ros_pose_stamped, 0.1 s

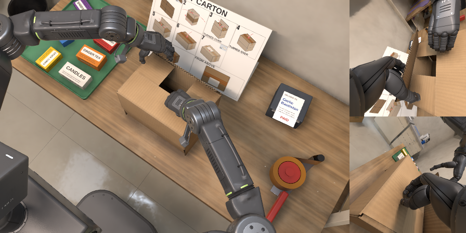R 512 -59 226, 26 2 -97, 3 100 3, 11, tips 13 28 105, 18 50 105, 3 52 105, -10 52 102, -23 54 92. L 582 77 281, 1 -1 -100, -69 72 -1, 66, tips 12 -1 104, 15 -83 104, 3 -78 105, -11 -78 102, -24 -79 90. Base. Camera 192 -288 1182, 29 22 -93, 60 -80 0
right_pose: {position: {x: 0.5121, y: -0.0590, z: 0.2264}, orientation: {x: 0.016, y: 0.991, z: 0.013, w: 0.132}}
right_gripper: {position: 0.0111}
right_thumb: {thumb_x: 0.0130, thumb_y: 0.0276, thumb_z: 0.1048}
right_index: {index_x: 0.0178, index_y: 0.0504, index_z: 0.1052}
right_middle: {middle_x: 0.0032, middle_y: 0.0521, middle_z: 0.1054}
right_ring: {ring_x: -0.0104, ring_y: 0.0518, ring_z: 0.1022}
right_little: {little_x: -0.0235, little_y: 0.0541, little_z: 0.0921}
left_pose: {position: {x: 0.5817, y: 0.0775, z: 0.2814}, orientation: {x: -0.371, y: 0.929, z: -0.004, w: 0.004}}
left_gripper: {position: 0.0663}
left_thumb: {thumb_x: 0.0124, thumb_y: -0.0013, thumb_z: 0.1042}
left_index: {index_x: 0.0153, index_y: -0.0826, index_z: 0.1044}
left_middle: {middle_x: 0.0033, middle_y: -0.0778, middle_z: 0.1051}
left_ring: {ring_x: -0.0108, ring_y: -0.0783, ring_z: 0.1021}
left_little: {little_x: -0.0237, little_y: -0.0790, little_z: 0.0902}
base: {forward: 0.0000, left: 0.0000, turn_left: 0.000}

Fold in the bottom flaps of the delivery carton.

right_pose: {position: {x: 0.5142, y: -0.0592, z: 0.2182}, orientation: {x: 0.016, y: 0.991, z: 0.011, w: 0.130}}
right_gripper: {position: 0.0185}
right_thumb: {thumb_x: 0.0123, thumb_y: 0.0259, thumb_z: 0.1050}
right_index: {index_x: 0.0187, index_y: 0.0614, index_z: 0.1072}
right_middle: {middle_x: 0.0033, middle_y: 0.0526, middle_z: 0.1059}
right_little: {little_x: -0.0234, little_y: 0.0541, little_z: 0.0921}
left_pose: {position: {x: 0.5610, y: 0.0760, z: 0.2523}, orientation: {x: -0.367, y: 0.930, z: 0.000, w: -0.002}}
left_gripper: {position: 0.0645}
left_thumb: {thumb_x: 0.0125, thumb_y: -0.0009, thumb_z: 0.1045}
left_index: {index_x: 0.0182, index_y: -0.0764, index_z: 0.1054}
left_middle: {middle_x: 0.0033, middle_y: -0.0776, middle_z: 0.1051}
left_ring: {ring_x: -0.0108, ring_y: -0.0782, ring_z: 0.1021}
left_little: {little_x: -0.0237, little_y: -0.0789, little_z: 0.0903}
base: {forward: 0.0001, left: 0.0000, turn_left: 0.000}
